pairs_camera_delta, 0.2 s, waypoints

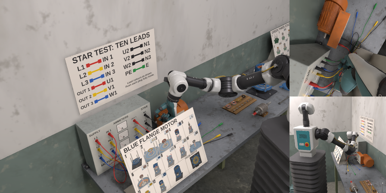R 61 115 1326, -76 65 10, 53 52 67, 10, tips 18 29 106, 17 65 108, 6 44 74, -10 40 66, -21 39 59. Base. Camera 1004, -9 -85 -52

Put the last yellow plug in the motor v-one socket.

position x=+26 y=-5 z=+17 rotation rx=-0.7 ry=+6.5 rz=-1.8 grip=+1 thumb thumb_x=+0 thumb_y=+0 thumb_z=+0 index index_x=+0 index_y=+0 index_z=+0 middle middle_x=+0 middle_y=+0 middle_z=-1 ring ring_x=+0 ring_y=+0 ring_z=+0 little little_x=+0 little_y=+0 little_z=+0 | base forward=+0 left=+0 turn_left=+0.0
